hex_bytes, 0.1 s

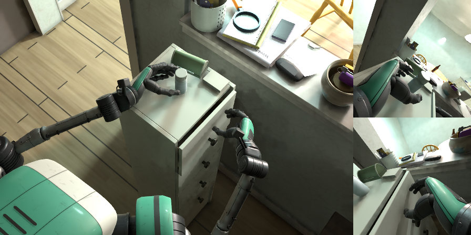R 139 1128 624, -64 53 55, 65 1 76, 53, tips 15 13 124, 25 81 126, 6 80 126, -10 40 66, -21 39 59. L -10 1025 709, 96 27 7, 7 0 -100, 69, tips 15 -5 124, 21 -88 126, 3 -89 125, -13 -89 121, -27 -90 109. Camera 1274, 0 87 49, 100 0 0

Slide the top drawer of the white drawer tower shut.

80E7FF81680080080073980080080080080080080080080080080080080080080080380570880080080048B80080080080080080080080080080080080080180E810
